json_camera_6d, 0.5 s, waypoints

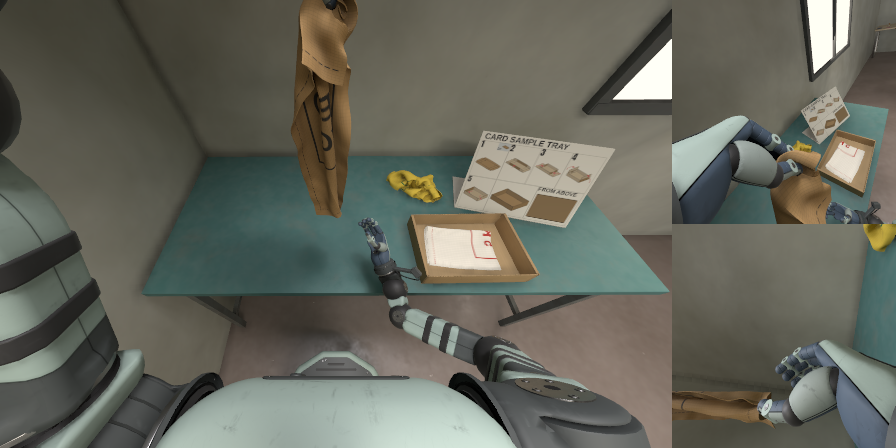R 88 11 614, -56 -58 -59, 5 -73 68, 36, tips 12 15 104, 17 63 105, 3 64 105, -11 64 102. L -4 -263 260, 49 70 52, -51 71 -49, 0, tips 13 -31 105, 18 -41 105, 3 -42 106, -11 -39 103. Base. Head 0 55. Camera 1548, 0 -57 -82
{"right": {"position": [0.088, 0.011, 0.614], "rotation": [0.826, -0.354, -0.438, 0.049, -0.730, 0.681], "gripper": 0.036, "thumb": [0.012, 0.015, 0.104], "index": [0.017, 0.063, 0.105], "middle": [0.003, 0.064, 0.105], "ring": [-0.011, 0.064, 0.102]}, "left": {"position": [-0.004, -0.263, 0.260], "rotation": [0.710, 0.023, -0.703, -0.506, 0.711, -0.488], "gripper": 0.000, "thumb": [0.013, -0.031, 0.105], "index": [0.018, -0.041, 0.105], "middle": [0.003, -0.042, 0.106], "ring": [-0.011, -0.039, 0.103]}, "base": [0.000, 0.000, 0.000], "head": [0.000, 0.959]}

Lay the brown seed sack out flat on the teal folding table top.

{"right": {"position": [0.010, 0.001, 0.617], "rotation": [0.990, -0.012, -0.137, 0.098, -0.640, 0.762], "gripper": 0.036, "thumb": [0.013, 0.015, 0.104], "index": [0.018, 0.063, 0.105], "middle": [0.003, 0.064, 0.105], "ring": [-0.011, 0.064, 0.102]}, "left": {"position": [0.042, -0.265, 0.256], "rotation": [0.710, 0.024, -0.703, -0.506, 0.712, -0.487], "gripper": 0.000, "thumb": [0.020, -0.074, 0.075], "index": [0.013, -0.014, 0.088], "middle": [0.005, -0.028, 0.096], "ring": [-0.011, -0.039, 0.102]}, "base": [0.000, 0.000, 0.000], "head": [0.000, 0.959]}
